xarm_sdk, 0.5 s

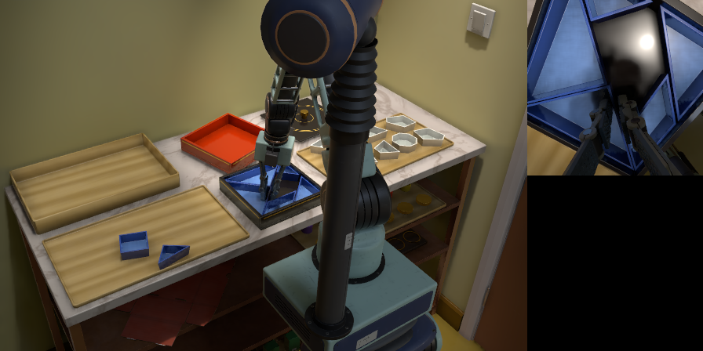R 460 -86 856, 7 6 -100, -69 -72 -9, 13. Base. Camera -622 629 1830, 69 -44 -58, -54 -84 1
arm.set_servo_cartesian([460.1, -86.0, 855.6, -174.7, -0.2, -43.6])
arm.set_gripper_position(79)
base.move(0.0, 0.0, 0.0)

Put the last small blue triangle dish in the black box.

arm.set_servo_cartesian([460.4, -85.5, 880.2, -174.7, -0.4, -43.6])
arm.set_gripper_position(80)
base.move(-0.1, -0.1, 0.0)
